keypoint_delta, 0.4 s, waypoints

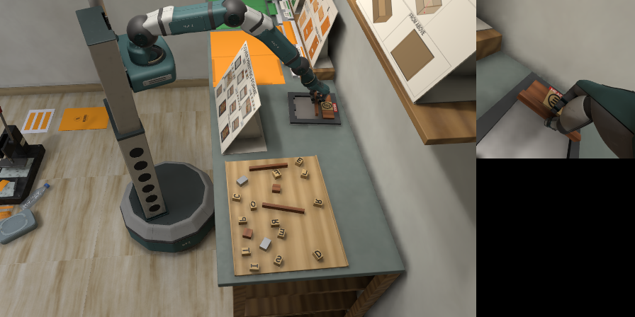R 362 1118 1256, -4 99 9, 99 5 -10, 2, tips 16 34 125, 16 57 126, 7 45 63. Base. Camera 1172, 0 77 63, 100 0 0

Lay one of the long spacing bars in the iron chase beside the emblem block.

R501518493503500502493500502t501510497i502490497m500499501 B500500500
